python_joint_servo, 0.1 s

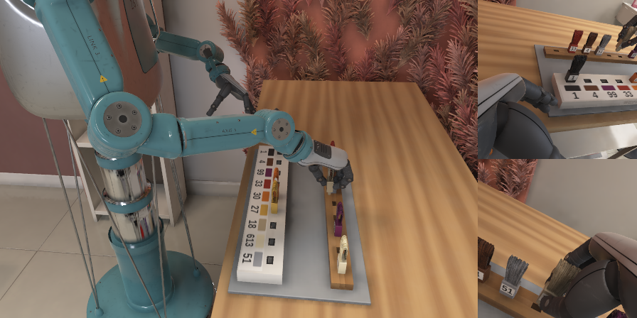R joints 20 35 -35 82 21 -37 51, 528 -262 91, 17 29 -94, 97 -22 10, 9, tips 15 36 124, 21 59 125, 4 59 125. L joints -4 28 -29 104 55 -44 32, 316 66 98, -27 -75 -60, -95 13 27, 96, tips 15 12 123, 21 -106 124, 4 -106 125. Torso joints 479. Base. Camera 309 -988 620, 2 85 -53, 100 -5 -3
right.servo_j([0.350, 0.607, -0.604, 1.439, 0.368, -0.652, 0.894])
right.gripper.move(0.009)
right.move_thumb(0.015, 0.036, 0.124)
right.move_index(0.021, 0.059, 0.125)
right.move_middle(0.004, 0.059, 0.125)
left.servo_j([-0.071, 0.493, -0.501, 1.811, 0.968, -0.767, 0.563])
left.gripper.move(0.096)
left.move_thumb(0.015, 0.012, 0.123)
left.move_index(0.021, -0.106, 0.124)
left.move_middle(0.004, -0.106, 0.125)
torso.move(0.479)
base.move(0.000, 0.000, 0.000)

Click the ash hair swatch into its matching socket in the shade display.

right.servo_j([0.238, 0.728, -0.570, 1.632, 0.367, -0.696, 0.970])
right.gripper.move(0.000)
right.move_thumb(0.017, 0.055, 0.116)
right.move_index(0.020, 0.045, 0.120)
right.move_middle(0.004, 0.052, 0.122)
left.servo_j([-0.071, 0.492, -0.502, 1.807, 0.968, -0.765, 0.561])
torso.move(0.480)
